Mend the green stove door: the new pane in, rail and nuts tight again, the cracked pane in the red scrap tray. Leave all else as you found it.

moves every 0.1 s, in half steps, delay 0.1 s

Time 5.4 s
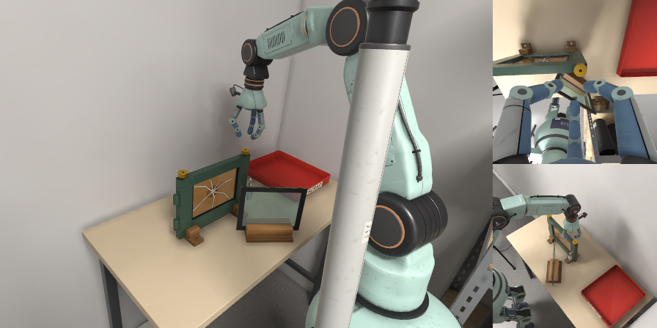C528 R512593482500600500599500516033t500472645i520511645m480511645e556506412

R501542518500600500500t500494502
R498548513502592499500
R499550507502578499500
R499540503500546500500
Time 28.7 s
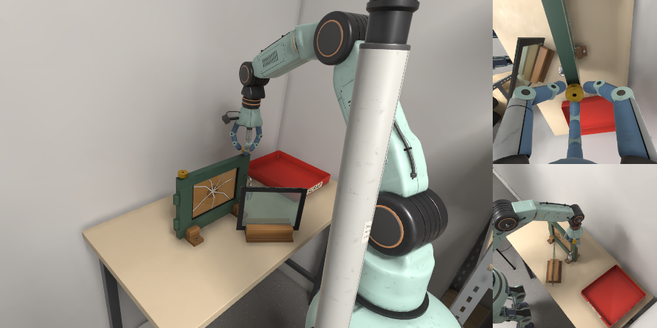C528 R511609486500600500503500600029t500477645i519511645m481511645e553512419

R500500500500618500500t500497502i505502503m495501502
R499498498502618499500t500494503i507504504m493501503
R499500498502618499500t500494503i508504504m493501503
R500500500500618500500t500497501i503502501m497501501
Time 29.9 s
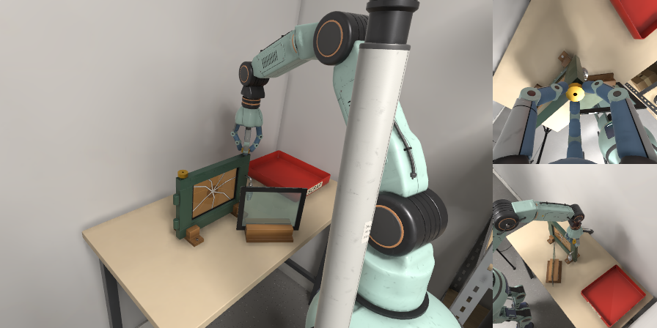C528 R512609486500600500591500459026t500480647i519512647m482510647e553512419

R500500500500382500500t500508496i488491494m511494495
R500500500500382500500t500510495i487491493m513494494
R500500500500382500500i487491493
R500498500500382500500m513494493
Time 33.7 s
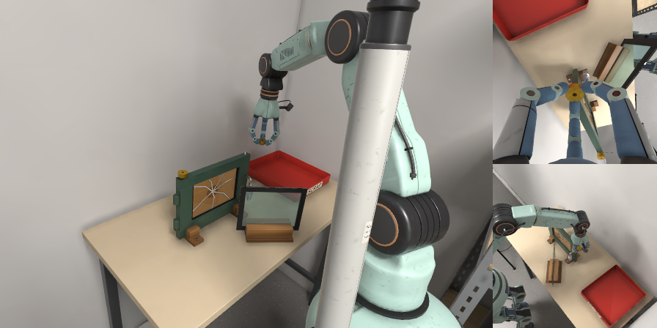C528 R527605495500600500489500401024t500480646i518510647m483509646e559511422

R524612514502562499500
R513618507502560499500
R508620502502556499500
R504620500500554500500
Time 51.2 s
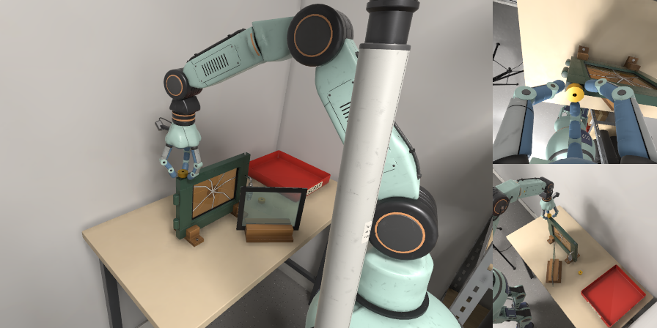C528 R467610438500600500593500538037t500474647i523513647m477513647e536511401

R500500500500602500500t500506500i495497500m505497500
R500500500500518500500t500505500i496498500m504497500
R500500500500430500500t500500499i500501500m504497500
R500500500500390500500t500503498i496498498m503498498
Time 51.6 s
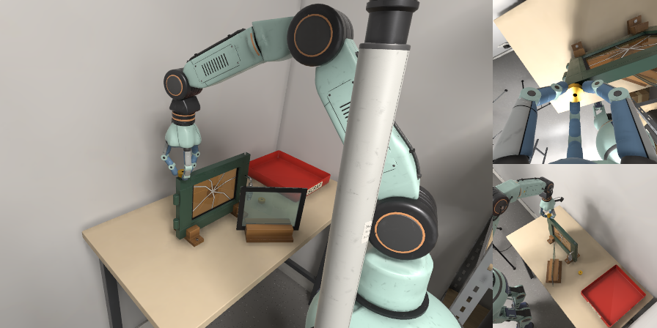C528 R467610438500600500600500501026t500479647i519511647m482510647e536511401

R500500500500382500500t500508497i492494496m508496496
R500500500500382500500t500512495i487492493m513495493
R501500502500382500500i487491493m514495493
R501498502498382501500
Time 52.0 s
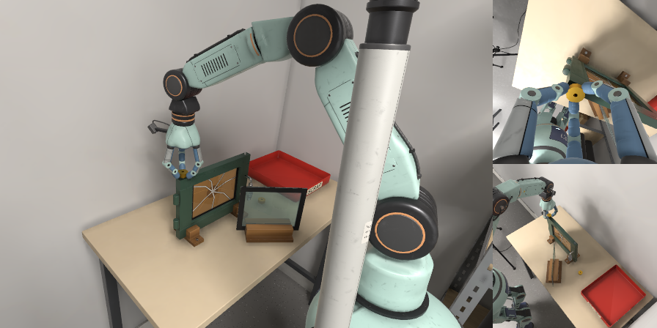C528 R467610438500600500562500578023t500481646i517511646m482508646e536511401

R501498502498382501500m514496494
R498498501500382500500i488491494
R498498501500382500500
R498498501500382500500
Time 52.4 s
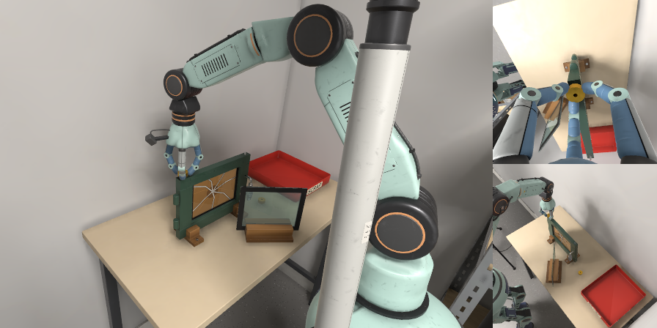C528 R467610438500600500478500597023t500481646i517511646m482508646e536511401

R498498501498382501500
R498498501498382501500m515497494
R498498501501384502500
R497498499501384502500
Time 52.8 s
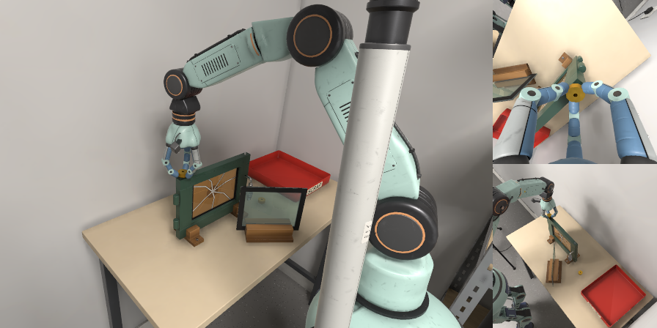C528 R467610438500600500410500544023t500481646i517510646m483508646e536511401

R499498498500382500500
R499498498500382500500
R499498498500382500500
R499498498500382500500
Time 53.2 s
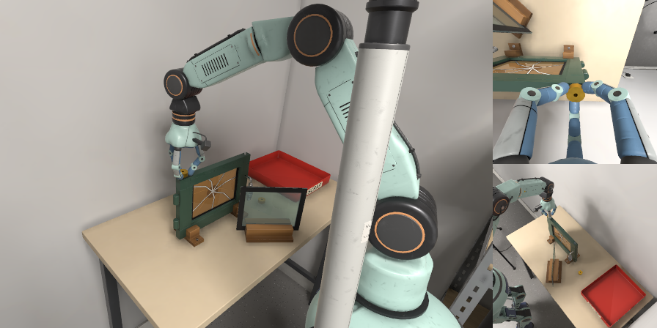C528 R467610438500600500410500457023t500481646i518510646m483509646e536511401

R499498498498382501500
R501498497498382501500
R501498497500380500500m515498493
R501498497500384500500
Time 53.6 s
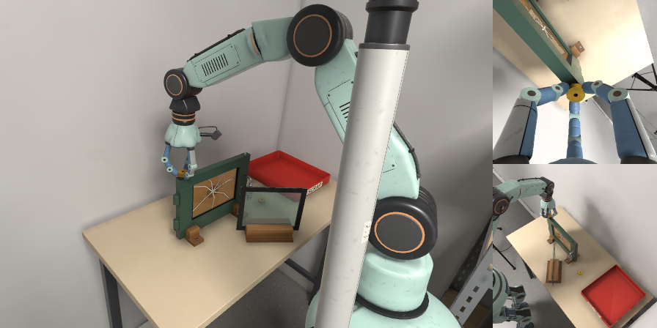C528 R467610438500600500478500402023t500481646i518510646m483509646e536511401

R501498497500384500500t500507497i490493495m511497495
R501498497500382500500t500502499i496498499m504499499
R502498499500398500500t500499500i501501500m499500500
R502500499500482500500t500497500i503502500m497502500
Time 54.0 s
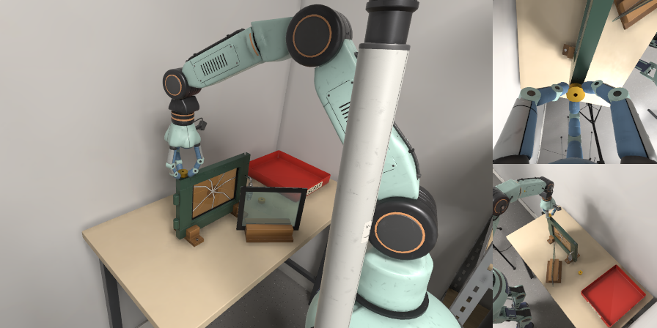C528 R467610438500600500561500421024t500480646i518511647m482509646e536511401

R502500499500570500500t500495500i504502500m496503500
R502500499500610500500t500493500i506503500m494505500
R500500500500618500500t500493500i504502500
R500500500500618500500t500497500m497502500
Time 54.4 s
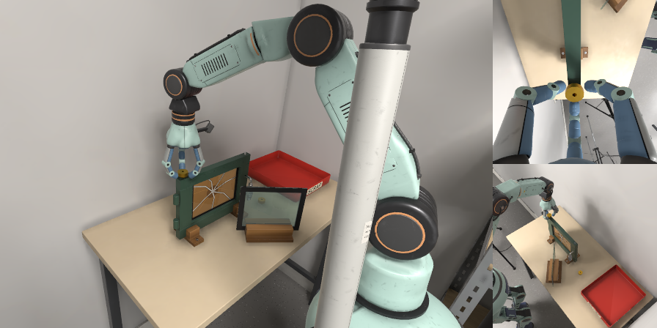C528 R467610438500600500516500401036t500474646i523513647m477512646e536511401

R500500500500616500500m499501500
R500500500500618500500
R500500500499618498500
R500500500499616498500
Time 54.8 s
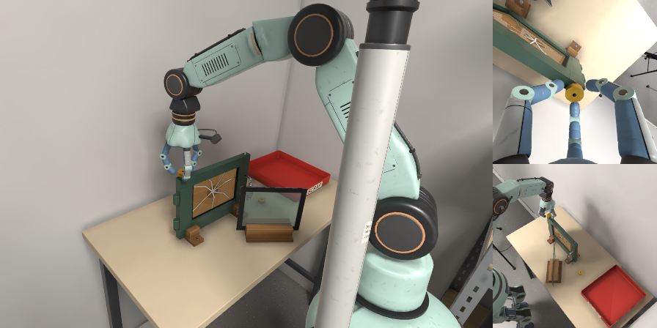C528 R467610438500600500433500426040t500472646i524514646m476514646e536511401

R500500500502618499500
R500500500502618499500
R500500500500618500500
R500500500500620500500t500503499i496497498m505498498
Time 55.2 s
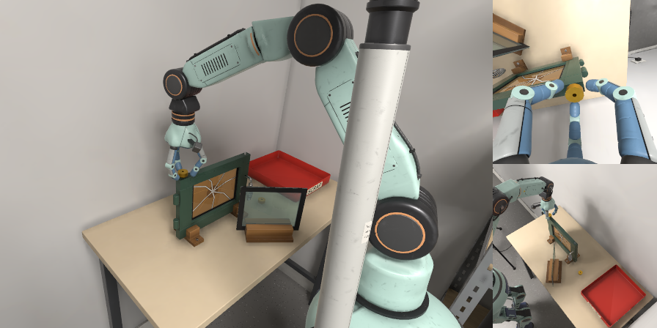C528 R467610438500600500400500506040t500472646i524514646m476514646e536511401

R500500500500618500500t500503500i498499500m502499500
R500500500500616500500t500503500i496497499m504498499
R501500502500616500500t500506498i491495497m508495497
R500500500500616500500t500501500i498499500m502499500
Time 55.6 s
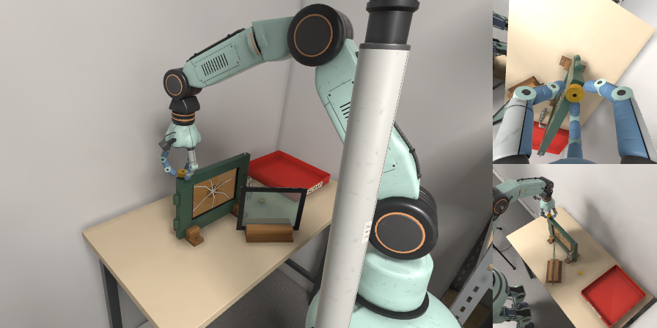C528 R467610438500600500443500582033t500475646i521512646m479512646e536511401

R500500500500616500500t500498501i503502502m497501502
R500500500500618500500m495502502
R500500500500618500500t500498501
R500500500500618500500m499501500
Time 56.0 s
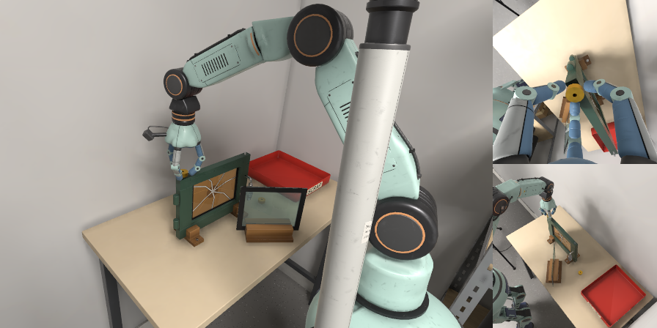C528 R467610438500600500528500596034t500475646i522512647m478512646e536511401

R500500500500620500500
R500500500500618500500
R500500500502616499500t500505500i495497500m504498500
R500500500501618497500
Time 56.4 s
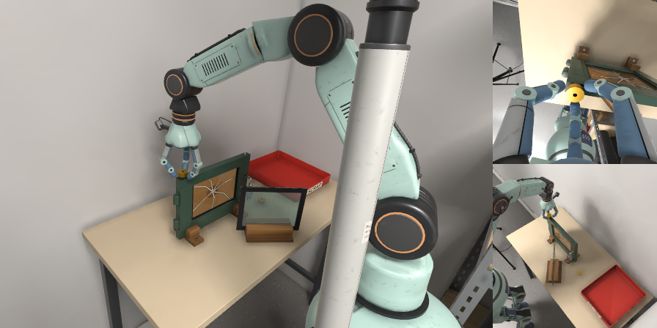C528 R467610438500600500593500537035t500475647i522513647m478513646e536511401

R500500500500608500500t500505500i495497500m504497500
R500500500500568500500t500505500i495497499m504497500
Rt500501500i499500499m504497500
Rt500504498i494497497m504498498
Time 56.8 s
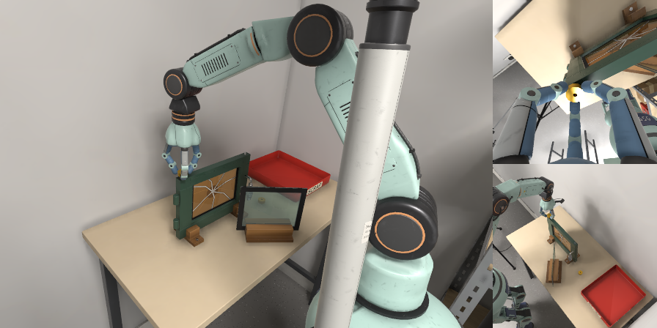C528 R467609438500600500597500475026t500479647i518510647m482511647e536511401

R500500500500500500500t500508496i488494494m509495495
Rt500512494i484492492m513493493
R500500500500492500500
R502498499500450500500
R502498499500406500500t500510496
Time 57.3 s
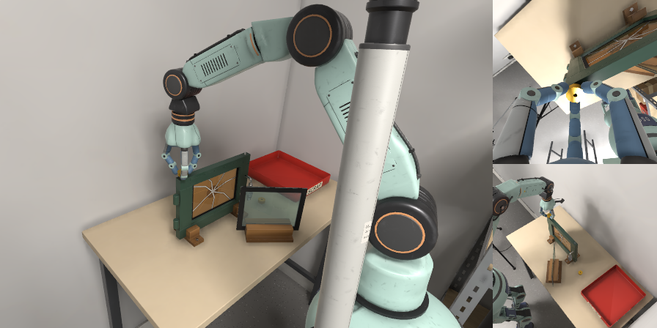C528 R467610438500600500598500482023t500481646i517510646m483509646e536511401

R502498499500386500500i486491493
R502498499498382501500
R500498500498382501500
R500498500500382500500
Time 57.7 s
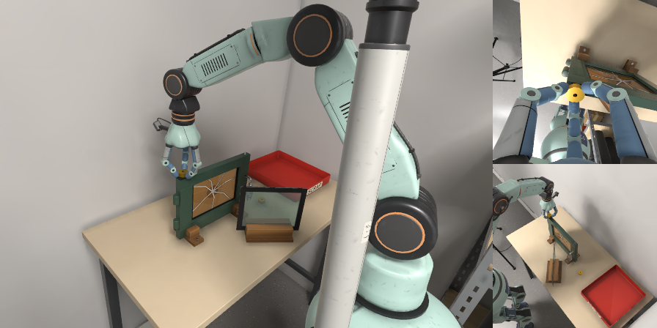C528 R467610438500600500578500562023t500480646i517510646m482509646e536511401

R500498500501382502500
R500498500498382501500i487490493m514496494
R500498500498384501500
R500498500500382500500
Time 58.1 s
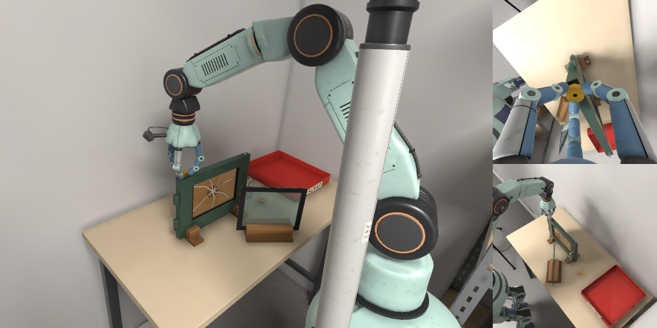C528 R467610438500600500500500600023t500480646i517510646m482509646e536511401

R500498500500382500500
R500500500500382500500
R500498500498382501500
R500498500498382501500
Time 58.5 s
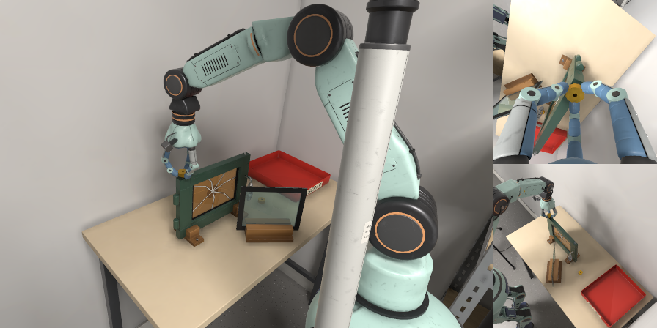C528 R467610438500600500422500562023t500480646i517510647m483509646e536511401

R500500500500382500500
R499498498500382500500
R499498498500382500500
R500500500500382500500
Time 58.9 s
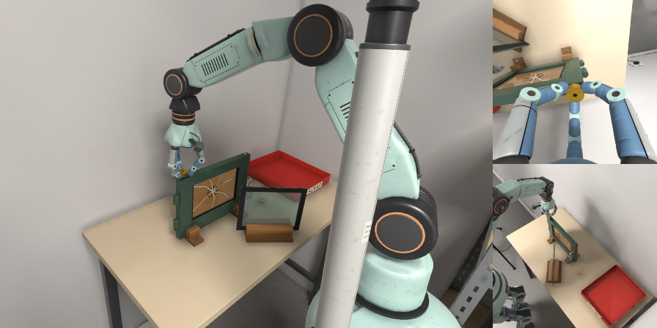C528 R467609438500600500402500478023t500480646i517510647m483509646e536511401

R500498500498382501500
R499498498498380501500
R499500498500382500500
R499498498501384502500t500511495i487490493m514497494
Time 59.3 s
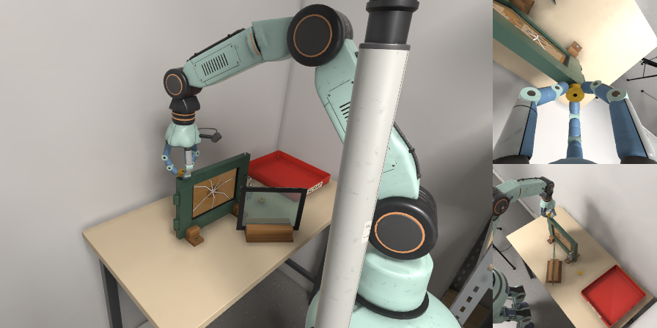C528 R467609438500600500457500410023t500480646i517509647m483509646e536511401

R499498498500384500500
R502498499500382500500t500508497i490492495m510498496
R502498499500382500500t500503499i496498499m503499499
R502500499500398500500t500499500i500501500m499500500
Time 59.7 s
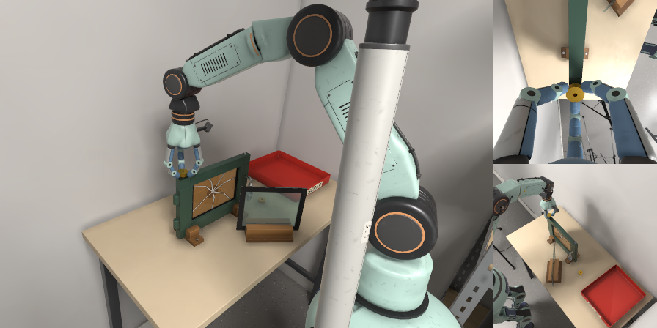C528 R467609438500600500543500410024t500480647i518509647m483510646e536511401

R500500500500482500500t500497500i502502500m497501500
R500500500500570500500t500495500i504502500m496503500
R500500500500610500500t500493500i507504499m494504500
R500500500500618500500t500495500i505503499
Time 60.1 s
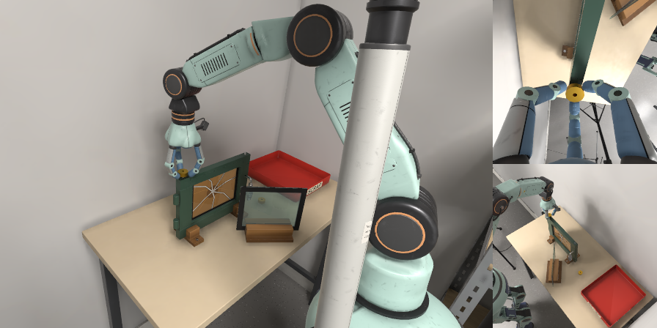C528 R467609438500600500537500407031t500476647i520511647m479511646e536511401

R500500500500618500500m497502500
R500500500500618500500i501501500
R500500500500618500500
R500500500500618500500
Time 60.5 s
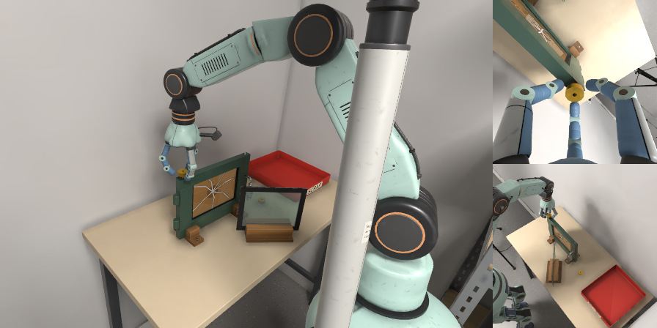C528 R467609438500600500451500413040t500472647i525514646m476514646e536511401

R500500500499618498500
R500500500499618498500
R500500500502618499500
R500500500502616499500t500501500
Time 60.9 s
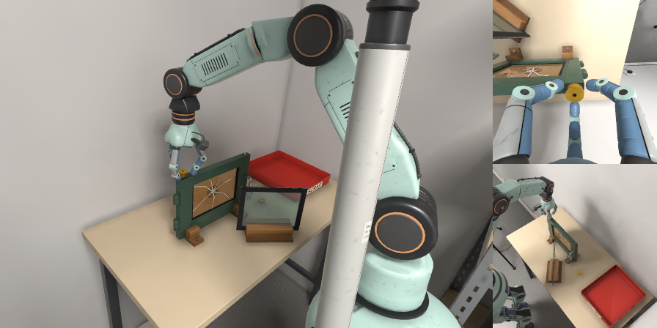C528 R467609438500600500401500484040t500472647i525514646m475514646e536511401

R500500500500618500500t500504499i496498499m505498499
R500500500500618500500t500503500i498499500m502499500
R500500500500618500500t500504499i495497499m505497499
R500500500500618500500t500499500i501500500m499500500
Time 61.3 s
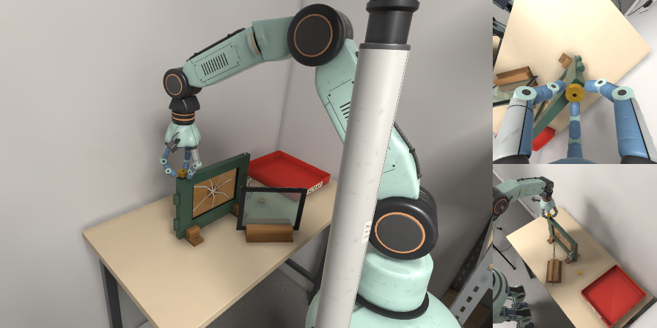C528 R467609438500600500426500567035t500475646i522513646m478513646e536511401

R500500500500618500500t500499500i500500501m500500501
R500500500500618500500m499501501
R500500500500618500500
R500500500500616500500
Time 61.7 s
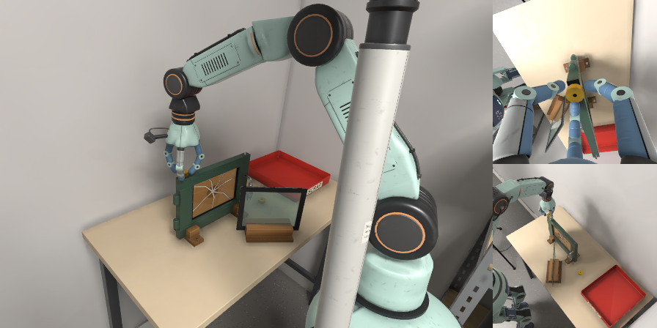C528 R467609438500600500507500600035t500474646i522513647m478513647e536511401

R500500500500618500500
R500500500502618499500
R500500500502618499500
R500500500500616500500t500504501i495497500m505497500
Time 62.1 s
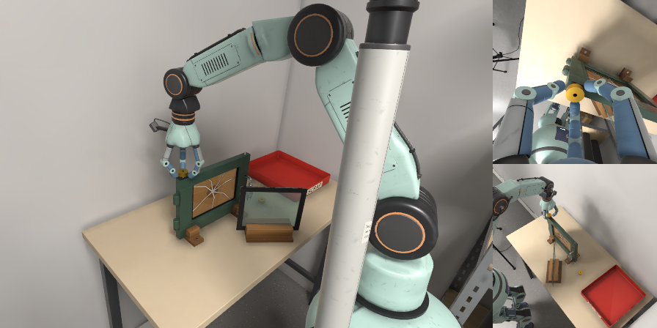C528 R467609438500600500582500557035t500474646i522513647m478513647e536511401

R500500500500616500500
R500500500500602500500t500505500i495497500m505497500
R500500500500520500500t500504499i498499499m501499499
R500500500500430500500t500504498i494497497m505497497
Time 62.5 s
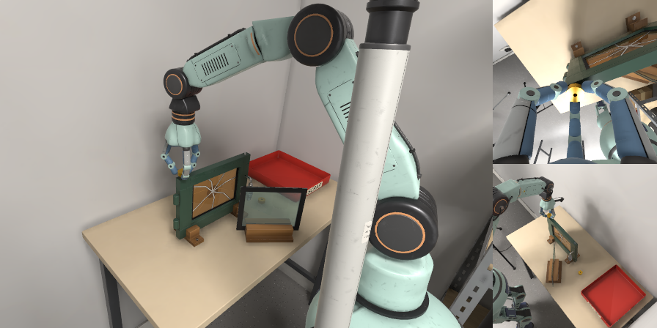C528 R467609438500600500599500487027t500478647i519510647m482511647e536511401

R500500500500390500500t500508496i489494494m511494494
R500500500500382500500t500510495i486491492m516493492
R500498500500382500500m515494493
R500498500500382500500i487491493
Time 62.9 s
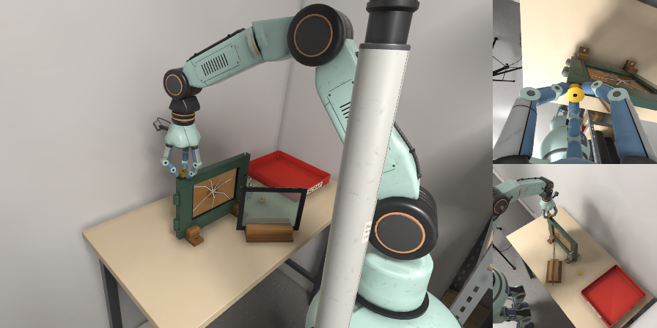C528 R467609438500600500578500563023t500481646i517511646m482509646e536511401

R500498500498382501500m515495493
R500498500498382501500
R500498500500384500500i487490493
R500498500500382500500
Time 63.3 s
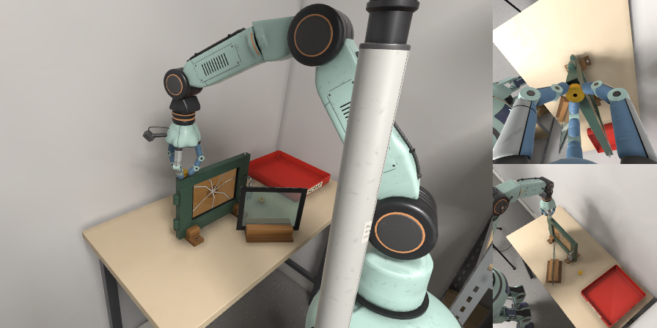C528 R467609438500600500500500600023t500481646i517510646m482509646e536511401

R498498501498382501500m515496493
R498498501498382501500
R500498500500382500500
R499498498500384500500
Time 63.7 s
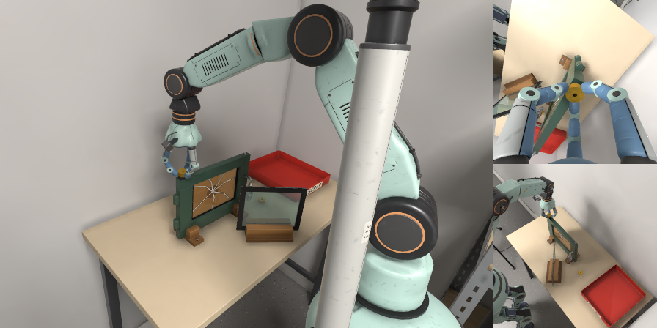C528 R467609438500600500422500562023t500480646i517510646m483509646e536511401

R499498498500382500500
R499498498498382501500
R499498498498384501500m515497494
R499498498500382500500
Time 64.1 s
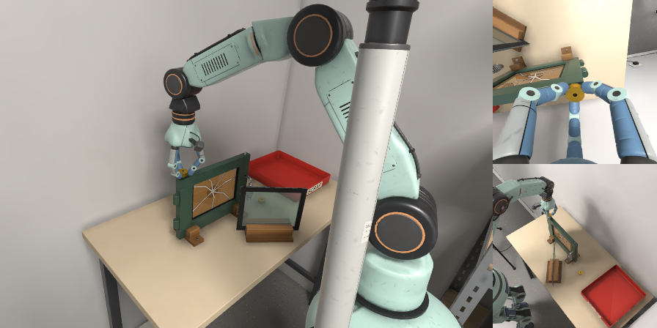C528 R467609438500600500402500478023t500480646i517510646m483509646e536511401

R499498498501382502500
R501498497500382500500
R502498499500384500500
R502496499500384500500
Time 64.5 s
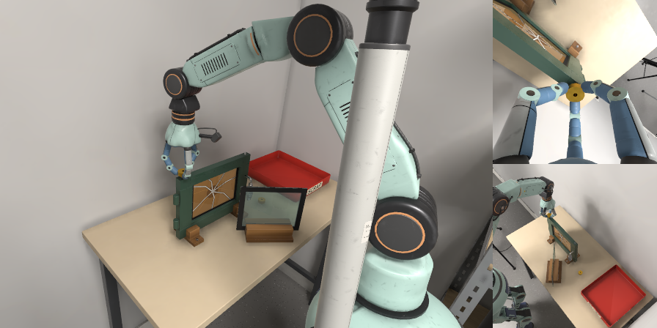C528 R467609438500600500457500410023t500480646i518509646m484510646e536511401

R502496499500382500500
R502498499500382500500
R500498500498384501500t500509497i485493493
R500496500498392501500
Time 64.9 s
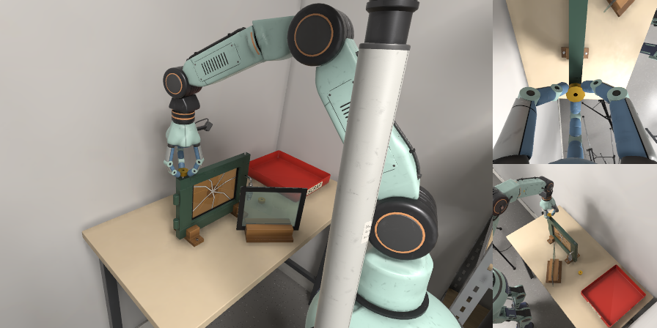C528 R467609438500600500543500410023t500481646i519509647m484510646e536510401

R500498500500432500500
hold
R502500499500496500500t500507497i486495493m510496495
Rt500505498i488496495m508497497
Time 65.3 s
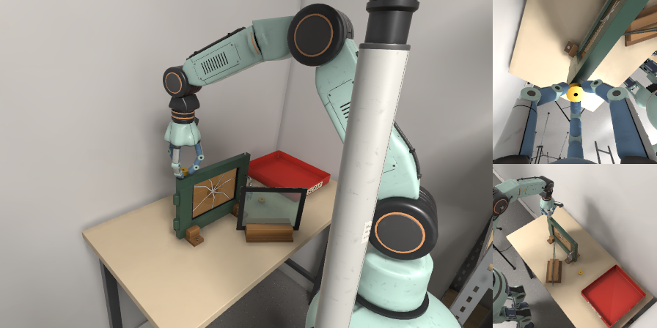C528 R467608438500600500576500435023t500481646i519509647m484511646e536511401

hold
hold
R500488500500512500500i488495494m510497496
R502474495500528500500
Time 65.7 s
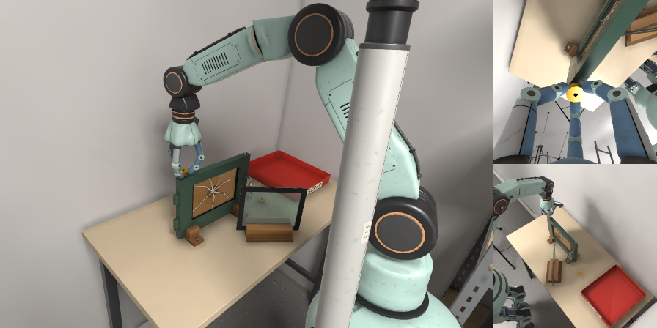C528 R467608438500600500575500434024t500481646i518510647m483510646e536510401

R509466479500548500500
R516468459500568500500
R524480436502582499500
R529496420501590497500t500507497i486493494m512496495
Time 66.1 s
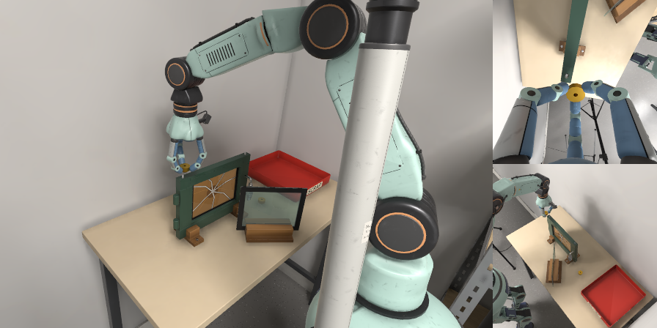C528 R470602432500600500541500409024t500481646i518510646m483510646e540507398

R527522425499596498500t500508497i485493493m513495494
R522544440500600500500t500508496i484492492m514495493
R515562457500602500500
R510578469498602501500
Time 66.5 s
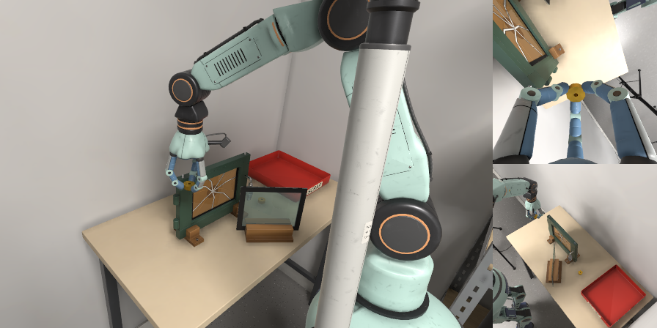C528 R475608417500600501469501405023t500481646i518510646m484510646e545502391

R509590479498602501500i484493493m513495494
R507594487499602498500
R504600491499604498500
R502606495500606500500
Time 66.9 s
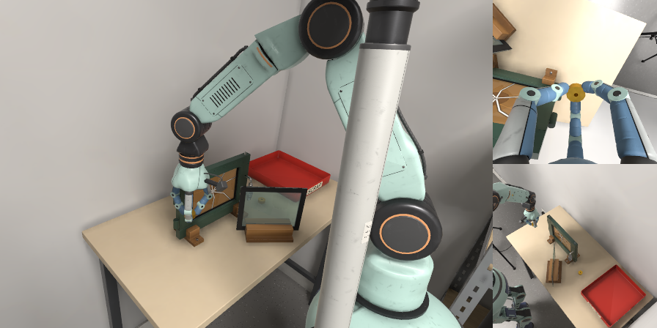C528 R477628412500600500411500454023t500481646i518510647m484510646e538506393

R502608499501604502500
R501608502501602502500
R503602501500596500500
R502590499500584500500
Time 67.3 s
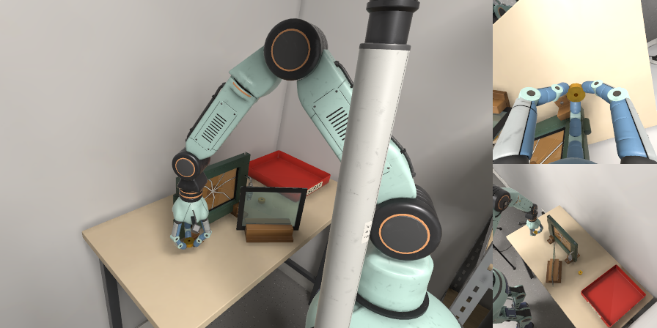C528 R477652412500600500405500530023t500481645i518510647m484510646e526517398

R500570500500562500500
R500546500500540500500
R500530500501520502500i483493491
R502522499t500505498i487495494m510496496
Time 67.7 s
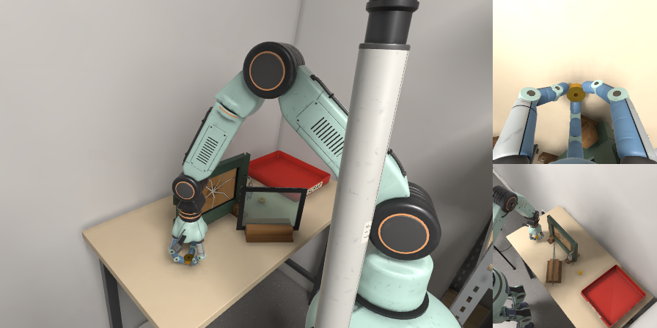C528 R477666412500600499425501566023t500481645i518510647m484510646e517528402

Rt500502500i496498499m503499499
R500502500t500499500i501500500m499501500
Rt500497500i503502500m498502500
R500502500t500495500i504503500m496503500
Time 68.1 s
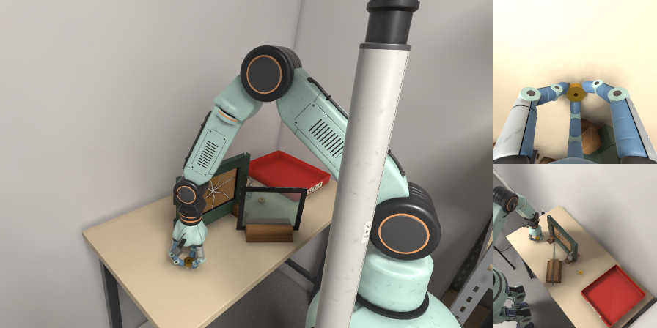C528 R477668412499600500425500566026t500480646i520511647m483511646e516529402

Rt500490500i507505500m492505500
Rt500493500i506503500m493503500
Ri503502500
hold
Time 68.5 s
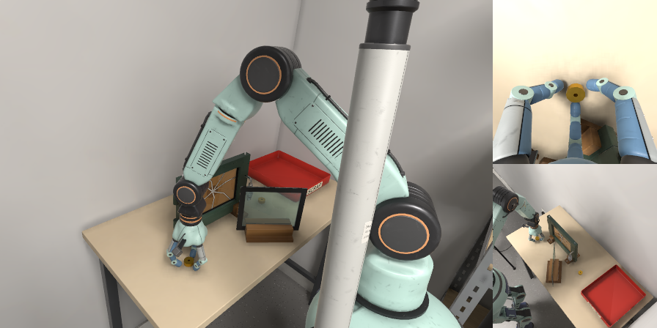C528 R477668412500600500425500566042t500471646i526515647m476515646e516530402

hold
R500488500t500494501i504503500m495503501
R500472500
R500450500m496502500
R498426501
